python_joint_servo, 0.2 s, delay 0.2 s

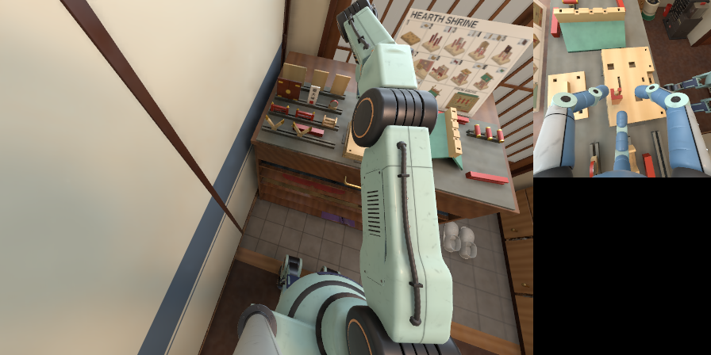R joints -15 59 32 -40 103 -129, 612 15 172, -18 -66 -73, -82 51 -26, 44, tips 0 -30 147, 25 15 146, -26 15 147. Torso joints 276. Base. Camera 30 228 641, 40 12 -91, 30 -95 0
arm.servo_j([-0.268, 1.034, 0.564, -0.690, 1.802, -2.244])
arm.gripper.move(0.044)
arm.move_thumb(0.000, -0.030, 0.147)
arm.move_index(0.025, 0.015, 0.146)
arm.move_middle(-0.026, 0.015, 0.147)
torso.move(0.276)
base.move(0.000, 0.000, 0.000)

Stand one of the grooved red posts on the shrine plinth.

arm.servo_j([-0.154, 0.908, 0.672, -0.393, 1.671, -1.950])
arm.move_index(0.025, 0.015, 0.145)
